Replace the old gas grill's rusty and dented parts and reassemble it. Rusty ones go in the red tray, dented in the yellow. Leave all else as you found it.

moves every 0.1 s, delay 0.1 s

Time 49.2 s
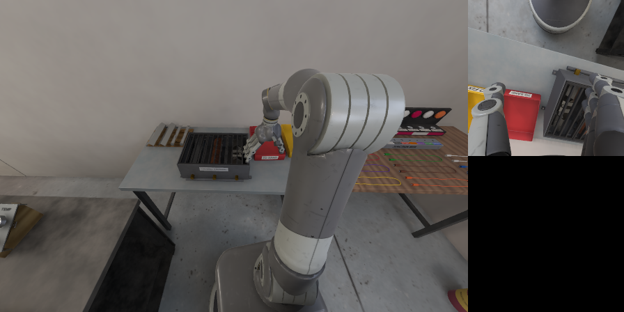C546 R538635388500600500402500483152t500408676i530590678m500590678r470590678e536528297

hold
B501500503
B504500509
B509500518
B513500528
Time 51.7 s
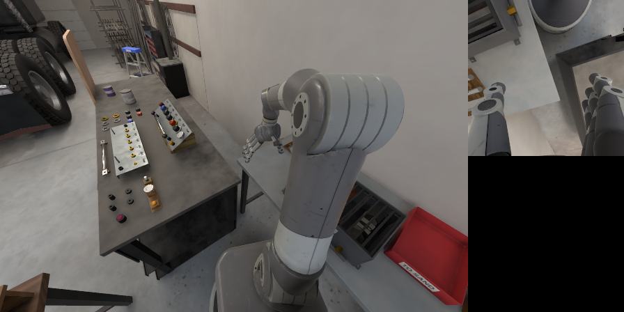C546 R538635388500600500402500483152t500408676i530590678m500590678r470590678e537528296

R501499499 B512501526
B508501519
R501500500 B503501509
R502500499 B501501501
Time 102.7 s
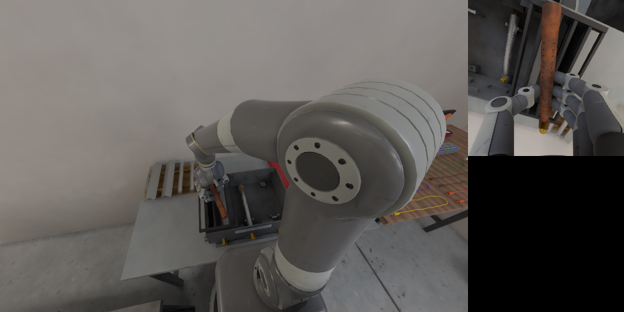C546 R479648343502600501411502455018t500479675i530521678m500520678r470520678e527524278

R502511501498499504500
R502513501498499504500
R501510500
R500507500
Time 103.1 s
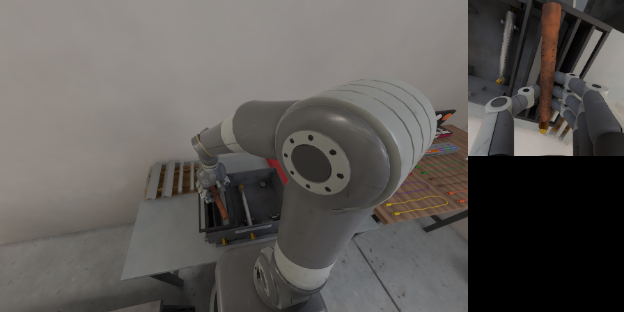C546 R479651343499600499411498455018t500479675i530521678m500520678r470520678e527524280

R499506500t500519492i500488496m500488496r500488496
R500505500t500507498i500496499m500496499r500496499
Rt500499500i500501500m500501500r500501500
Rt500498500i500502500m500502500r500502500
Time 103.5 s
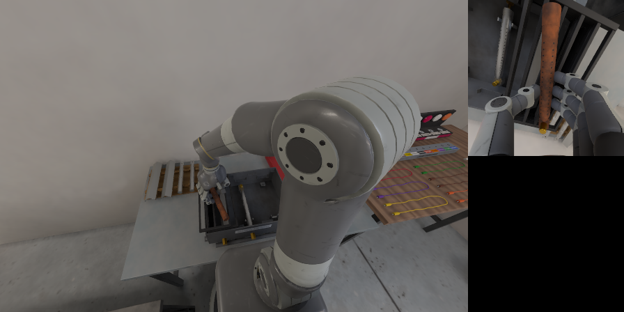C546 R479655343498600498411497454019t500478675i530521678m500521678r470521678e527524282

Rt500497500i500502500m500502500r500502500
hold
Rm500501499
Rt500498500
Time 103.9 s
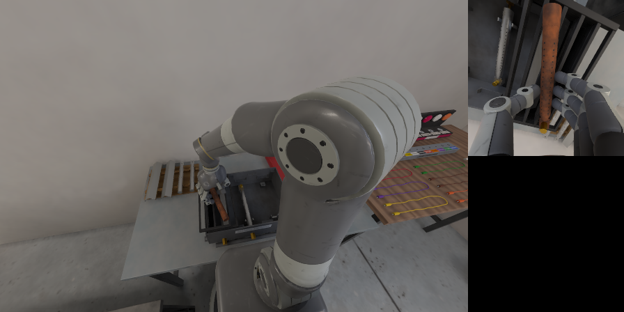C546 R479655343498600499411497454024t500476675i530524678m500524678r470523678e527524282

R500495500t500499500i500501499
R500488500
R500481500i500501500r500501500
R500477500t500499501
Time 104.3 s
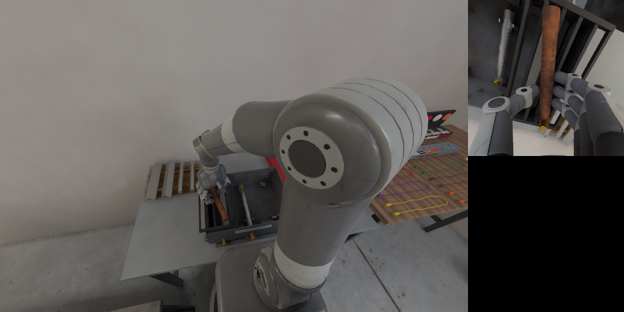C546 R479653343498600498411497454026t500475675i530524677m500524678r470523678e527524280

R497477506501504502500t500498501
R494479513501508503500t500499501i500499501m500500501
R491485520501511504500t500501500i500499500m500500501r500498499
R489493525502514506500t500500501r500499500
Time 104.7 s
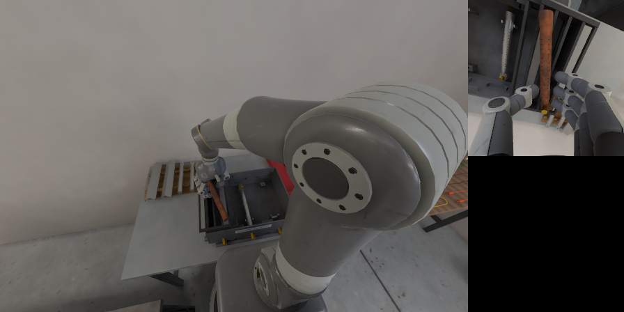C546 R478643346495600500409495460027t500474676i530525678m500525678r470524678e528523276

R489498526502515507500r500501500
R489499526502515507500r500501500
R489502524502514506500
R490505520502512505500t500500499
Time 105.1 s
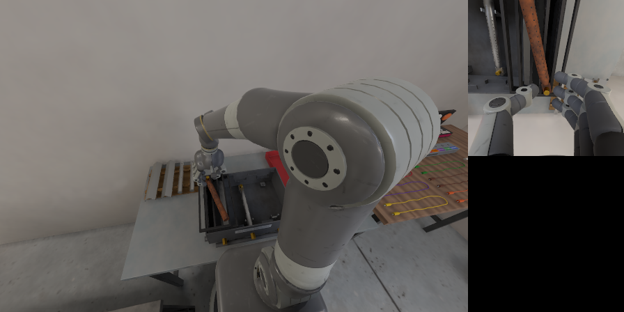C546 R473641356487599504403488478027t500474676i530524678m500525678r470524678e528524281

R494509513502508504500
R497510507502504503500
R499507502501502501500
R500503500
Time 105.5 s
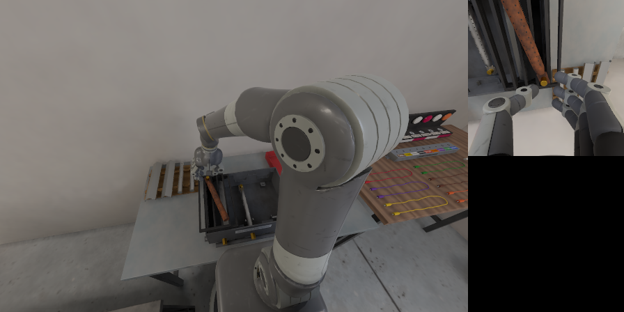C546 R470644364482598508402482493027t500474676i530524678m500525678r470524678e527525286

hold
hold
R500500500
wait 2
R500505500
